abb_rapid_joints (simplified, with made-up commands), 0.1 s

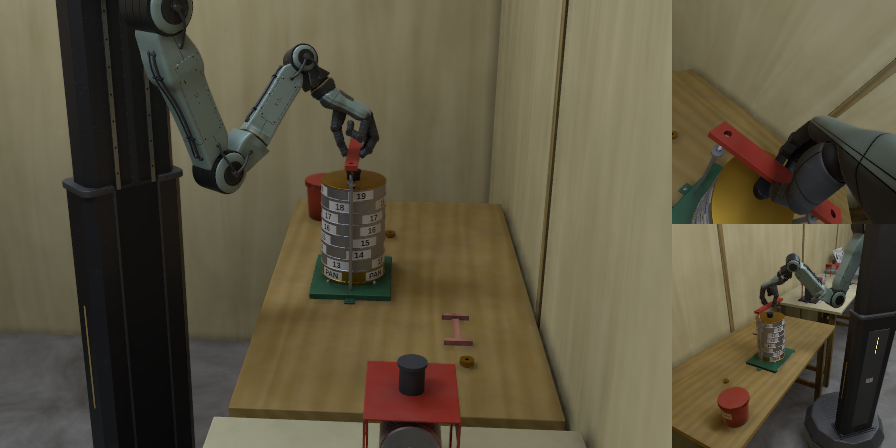R joints -97 16 119 -31 -106 34, 111 518 355, 3 2 -100, 70 71 3, 25, tips 20 34 149, 31 78 150, 8 77 150, -13 52 67. Torso joints 828. Base. Camera 1756 -973 985, -71 61 -35, 66 76 0
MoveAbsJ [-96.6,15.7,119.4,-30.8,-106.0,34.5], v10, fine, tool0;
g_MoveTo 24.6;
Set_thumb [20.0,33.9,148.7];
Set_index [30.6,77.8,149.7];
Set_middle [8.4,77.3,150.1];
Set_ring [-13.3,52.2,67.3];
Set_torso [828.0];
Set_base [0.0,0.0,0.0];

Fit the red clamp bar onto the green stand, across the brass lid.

MoveAbsJ [-96.7,15.2,118.9,-30.5,-105.0,34.0], v50, fine, tool0;
g_MoveTo 9.6;
Set_thumb [20.3,55.0,142.7];
Set_index [29.6,69.2,147.0];
Set_middle [7.2,65.8,145.9];
Set_ring [-13.3,52.3,67.3];
